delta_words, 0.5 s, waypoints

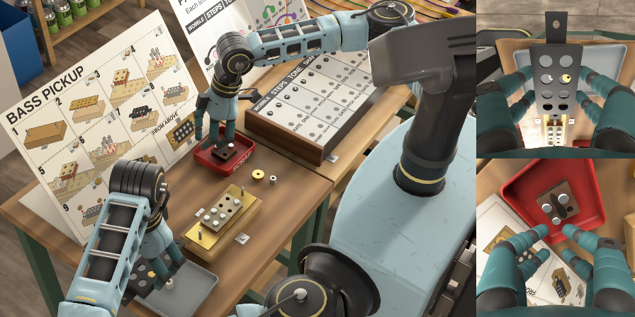R -48 957 946, -24 97 -10, 40 0 -92, 15, tips 18 -16 131, 19 16 131, -19 15 131, -19 -16 131. L -138 916 594, 0 100 0, -81 0 59, 48, tips 19 32 130, 19 -32 130, -19 -32 131, -19 32 131. Base. Camera 1016, 1 73 68, 100 -1 0

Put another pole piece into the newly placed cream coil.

R right 1 down 19 near 1 tipaway 0 close 1t500500500i500500500m500500500r500500500 L right 0 tipaway 0 close 15t500488498i500520495m500520496r500480495 B500500500
